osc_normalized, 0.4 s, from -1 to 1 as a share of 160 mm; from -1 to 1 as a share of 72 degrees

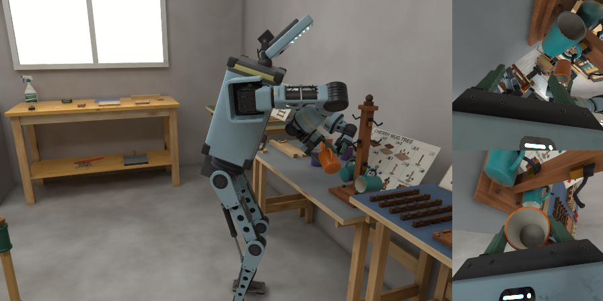R 379 -55 208, 77 -20 -61, 57 -22 79, 78. L 457 200 132, -34 -81 -49, 27 -58 77, 90. Base. Camera 221 -1629 706, -19 94 -29, 98 20 0

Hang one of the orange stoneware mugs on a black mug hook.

[0.084, 0.017, 0.155, -0.249, 0.026, 0.159, -0.24, 0.000, 0.000, 0.000, 0.000, 0.000, 0.000, -0.64, 0.000, 0.000, 0.000]
